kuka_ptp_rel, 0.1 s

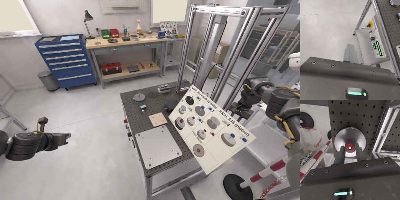R joints 79 52 -98 31 -75 11 134, 513 -665 866, 0 1 -100, 89 46 0, 30. L joints 35 53 -31 118 -69 -42 -75, 557 329 943, 65 -16 -74, -24 -97 0, 0. Torso joints 774. Base. Camera 133 -17 1479, 74 -16 -65, -21 -98 0

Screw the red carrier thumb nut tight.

R: PTP_REL {A1 -0.27, A2 0.10, A3 1.09, A4 0.04, A5 -0.18, A6 -0.88, A7 2.33}
R: GRIP(41.1)
